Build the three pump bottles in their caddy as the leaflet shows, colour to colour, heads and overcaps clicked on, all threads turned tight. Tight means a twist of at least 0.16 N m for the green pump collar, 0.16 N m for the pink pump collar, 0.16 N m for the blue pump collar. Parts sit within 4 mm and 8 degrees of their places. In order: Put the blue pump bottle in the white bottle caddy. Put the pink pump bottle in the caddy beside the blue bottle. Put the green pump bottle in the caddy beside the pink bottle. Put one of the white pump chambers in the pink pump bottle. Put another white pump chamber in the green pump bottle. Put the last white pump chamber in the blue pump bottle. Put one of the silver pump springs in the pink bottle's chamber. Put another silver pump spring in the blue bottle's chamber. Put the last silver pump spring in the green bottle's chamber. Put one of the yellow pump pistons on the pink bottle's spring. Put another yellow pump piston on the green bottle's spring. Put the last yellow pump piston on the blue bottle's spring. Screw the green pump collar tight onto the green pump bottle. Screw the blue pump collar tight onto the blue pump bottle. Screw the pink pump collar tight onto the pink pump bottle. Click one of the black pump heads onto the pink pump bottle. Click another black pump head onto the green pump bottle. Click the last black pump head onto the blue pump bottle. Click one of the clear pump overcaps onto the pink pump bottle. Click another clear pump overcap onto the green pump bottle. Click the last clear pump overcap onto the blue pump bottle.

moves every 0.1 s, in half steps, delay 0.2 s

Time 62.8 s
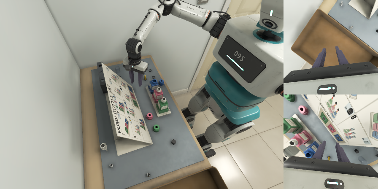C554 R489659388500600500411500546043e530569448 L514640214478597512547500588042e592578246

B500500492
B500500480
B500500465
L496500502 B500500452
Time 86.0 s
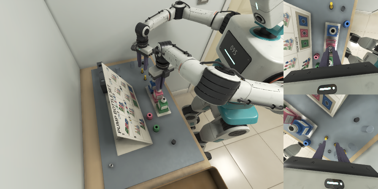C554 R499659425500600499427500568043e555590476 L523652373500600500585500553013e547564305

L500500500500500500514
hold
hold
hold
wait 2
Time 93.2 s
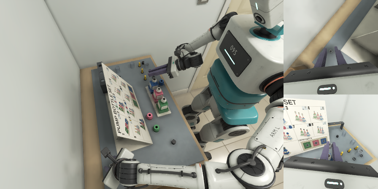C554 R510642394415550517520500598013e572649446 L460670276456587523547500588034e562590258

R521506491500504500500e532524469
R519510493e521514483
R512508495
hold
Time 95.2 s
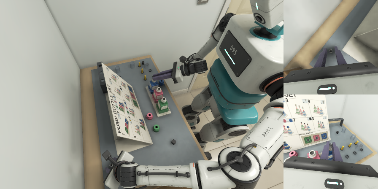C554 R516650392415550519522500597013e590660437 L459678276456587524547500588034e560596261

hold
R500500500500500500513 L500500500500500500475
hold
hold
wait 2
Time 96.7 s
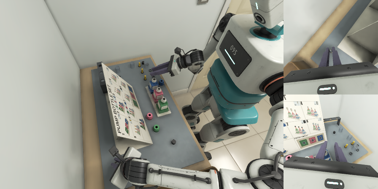C554 R511645404423560522528500596032e595662424 L473664277455586523547501588013e576582246

R463554594491516474500 L624478516
R464554592491516474500 L625476523
R468554584490514476500 L619474534
R474552570489512478500 L611474550
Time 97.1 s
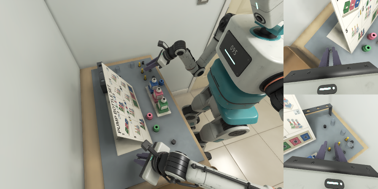C554 R503656424440576525539500592032e590660423 L500658281455586523547501588013e600581235

R481546551492510483500 L597472569
R489534530494506490500 L579472589
R494522513497504495500 L557472606
R499510504 L536472616e422458519
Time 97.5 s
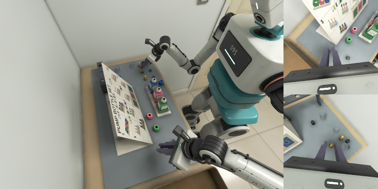C554 R498668438455586523546500589032e585659426 L524651296455586523547500588013e611585232

L518476621e393440534
L504478624
L496478626
L493482627
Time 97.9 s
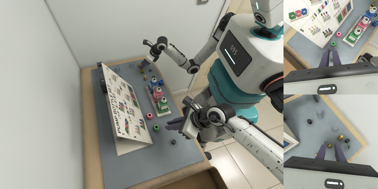C554 R498669438456587524547500588032e585659426 L529646322456587523547501588013e589573240

L495488619e393460601
L496494603e417468595
L496500580
L498508551
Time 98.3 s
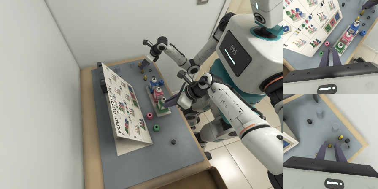C554 R498669438456587524547500588032e585658426 L528643348456587523547501588013e565564260

R498500499 L499510527
L500508508
R500500500
hold
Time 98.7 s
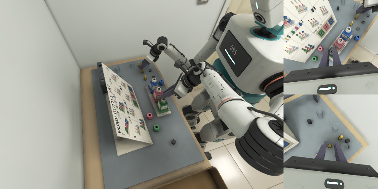C554 R498669438456587524547500588032e585658426 L527645355456587524547500588013e559564268

hold
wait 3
R498508499 L500502500
R496518499 L500506500
R498528499 L500512500
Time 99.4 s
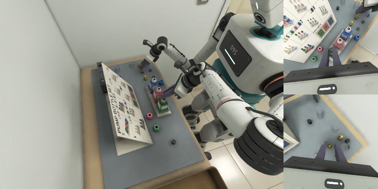C554 R498669438456587524547500588032e586659426 L527645355456586524547500588013e559565267

R500532500 L500514500
R500526500 L500516500
R500520500 L500516500
L500516500
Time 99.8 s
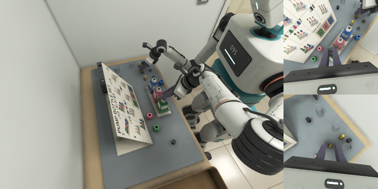C554 R497675438456587524547500588032e589660426 L527647355456586524547500588013e559567268

L500514500
R500500500
hold
hold
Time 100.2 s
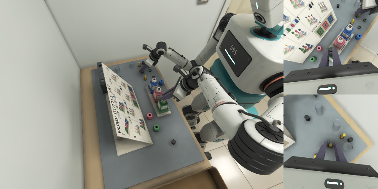C554 R497677438456587524547500588032e590660426 L527651355456587524547500588013e558568268

R500500500500500500476 L500500500500500500514
hold
hold
hold
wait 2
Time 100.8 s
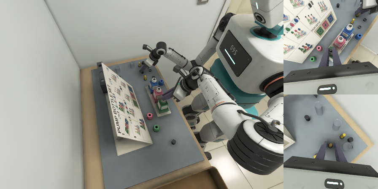C554 R497677438456587524547500588012e590660426 L527651355456586524547500588027e558568268

hold
hold
R500490500 L500488500
R500472500 L500466500
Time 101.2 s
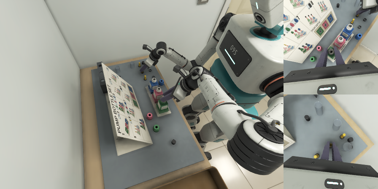C554 R497677438456587524547500588011e590660426 L527651355456587524547500588027e558568268

R494450484500488500500 L508462473496500493500e527468478
R486432454500468500500 L520472429489498480500e547470451
R476432425500452500500 L533494397485500473500e559492431
R470446402500442500500 L540516382484500468500e561510430
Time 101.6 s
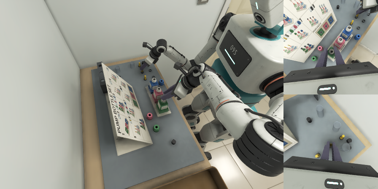C554 R497669436454587521541500591011e584658426 L529645351459589522547500588027e564563262

R471458390500440500500 L541534378482500468500e558522435
R478460388500440500500 L539542376482500468500e555526447
R495460386500438500500 L538544386483500470500
R515460388498438499500 L530542407485500473500
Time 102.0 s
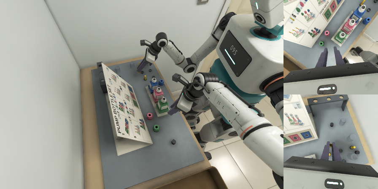C554 R491658414450587500499500600011e575653423 L537649326481598511547500588027e577567248

R535460400498440499500e478482504 L523538434487500480500
R553462417498444501500e471480565 L512528464491500489500
R568466430498448499500e468478591 L507520483493500494500
R584472437499446498500e473474580 L502510494
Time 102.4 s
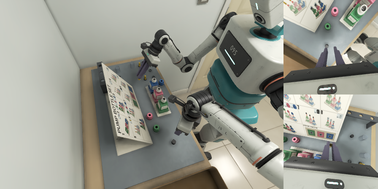C554 R495649391455587478455500589011e568648427 L543657308498600502547499588027e582571244

R592474439498442499500e479474559
R586482447498448499500e485478546
R570494457499458498500e487482538 L500500500
R545506473499472498500e496488530
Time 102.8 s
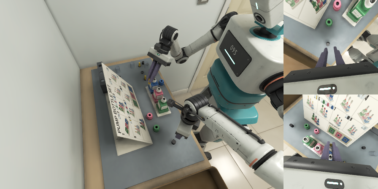C554 R513642377467586462423499563011e563643440 L544659306500600500547500588027e581572244

R525512486499482498500e504496522
Re505500512
R502504499
hold
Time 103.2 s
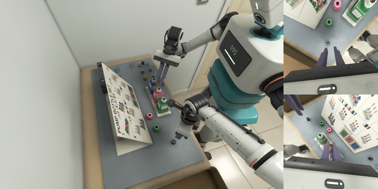C554 R522644372476587456412500547011e563641445 L543659306500600500547500588027e581572244

hold
hold
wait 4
R500502500e499498510
R502506501e499496518
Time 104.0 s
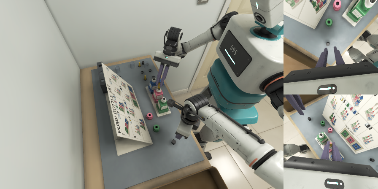C554 R522644372477587456412500547011e563641445 L544659306500600500547500588027e581572244

R501512502e502496521
R500516500e505498520
R500516500e505498520
R500516500e505498520
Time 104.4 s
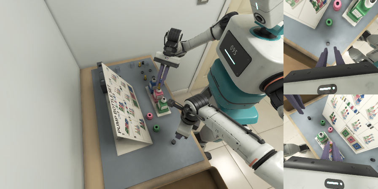C554 R522646372477587456412500547011e563640449 L544659306500600500547500588027e581572244

R500516500e505496520
R500514500e503496518
hold
R500502500
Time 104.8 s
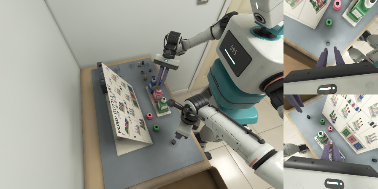C554 R522650372477587456412500547011e564640453 L544659306500600500547500588027e581572244

hold
hold
R500500500500500500514
hold
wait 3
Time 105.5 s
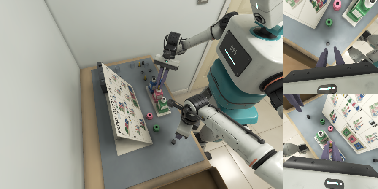C554 R522650372477587456412500547025e564640453 L544659306500600500547500588027e581572244

hold
R500490500e492490506
R500472500e478472511
R495448509502510501507e462446516
R490424522505526497500e446416522
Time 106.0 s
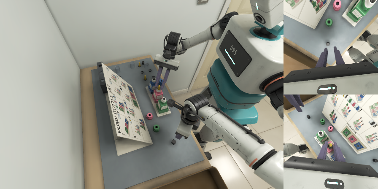C554 R522648372476587456412500547025e562637454 L544659306500600500547500588027e581572244

R478436548506542493500e456406537
R465478579508554492500e486420563
R459520601509560490500e512438576
R459544603507562490500e525464567
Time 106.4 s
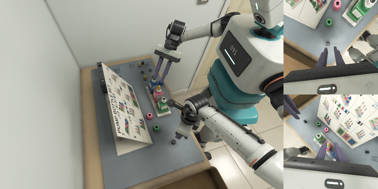C554 R518636382468589469429500571032e554619463 L543659306500600500547500588027e581572244

R460556597505562489500e528494547
R464562592503560488500
R467568586503560488500
R471574579503560488500 L500500500
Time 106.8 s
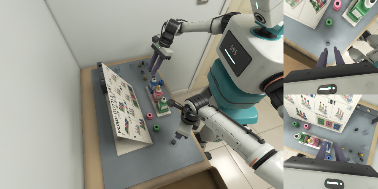C554 R510645401465593486464501593032e560616474 L544659306500600500547500588027e581572244

R477576566503556488500
R484574548501548490500
R492560527500536494500
R499538512499524498500
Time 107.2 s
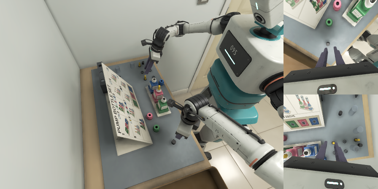C554 R504664418473596503511500599032e563621475 L543659306500600500547500588027e581572244

R499520504501512498500
R500508500
hold
hold
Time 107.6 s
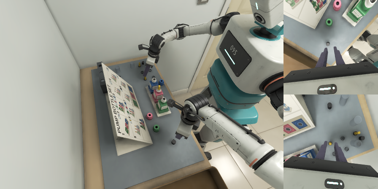C554 R503669420475597506523500597032e564623474 L544659306500600500547500588027e581572244

hold
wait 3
R498508499
R496516499
R499526498
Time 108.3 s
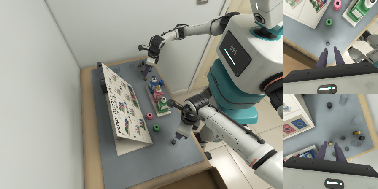C554 R503670420475597506522500597032e564624474 L544659306500600500547500588027e581572244

R501532498
R500528500
R499520502499502502476
R500510500
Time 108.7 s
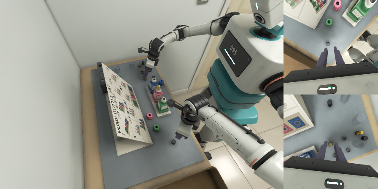C554 R503675420475597506522500597032e565626473 L544659306500600500547500588027e581572244

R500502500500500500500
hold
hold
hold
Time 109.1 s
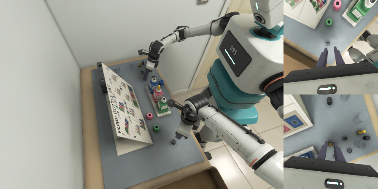C554 R503677420475597506523500597011e566626474 L544659306500600500547500588027e581572244

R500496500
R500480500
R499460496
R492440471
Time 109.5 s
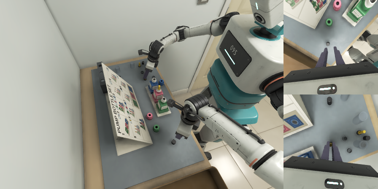C554 R503676420475597506523500597011e566626474 L544659306500600500547500588027e581572244

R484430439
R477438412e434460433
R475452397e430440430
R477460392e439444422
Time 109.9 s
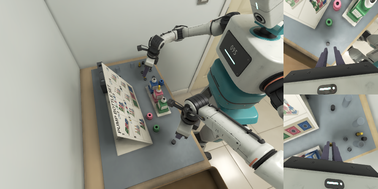C554 R501663411475597506523500597011e555620464 L544659306500600500547500588027e581572244

R485462390e450448419
R506460391e459440426
R527458396e467434433
R551460406e476428445
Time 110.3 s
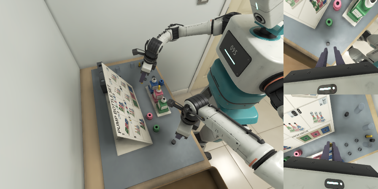C554 R497654387475597507523499597011e543607446 L543659306500600500547500588027e581572244

R571462418e484432454
R583466428e489434457
R589470436e494440457
R582480446e499446460
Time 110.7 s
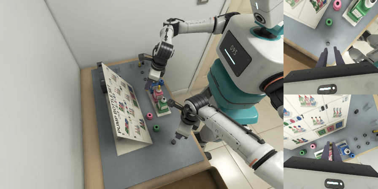C554 R512645365474596506523500597011e539592434 L544659306500600500547500588027e581572244

R569492455e500466463
R544506471e501488475
R523512486e500504485
R508510494e500510494
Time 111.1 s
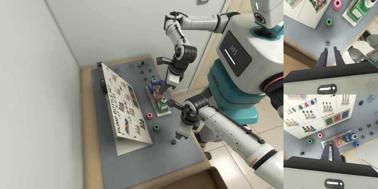C554 R526642356474596506523500597011e539584426 L544659306500600500547500588027e581572244

Re500504500
R500500500
hold
hold
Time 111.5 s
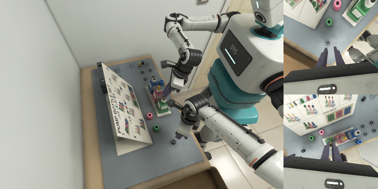C554 R528644355474596506523500597011e539585425 L544659306500600500547500588027e581572244

hold
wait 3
R500504500
R501508498
R502512499
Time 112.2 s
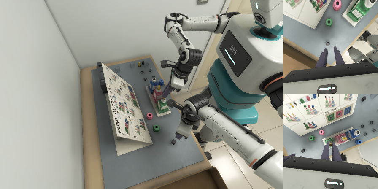C554 R528644355474596506523500597011e539585426 L544659306500600500547500588027e581572244

R502514501
R500516500
R500518500
R500516500
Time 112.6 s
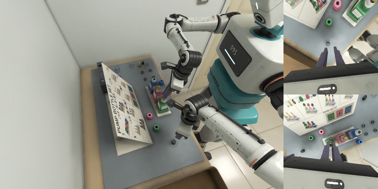C554 R528646355474596506523500597011e539587425 L544659306500600500547500588027e581572244

R500514500
hold
R500502500
hold
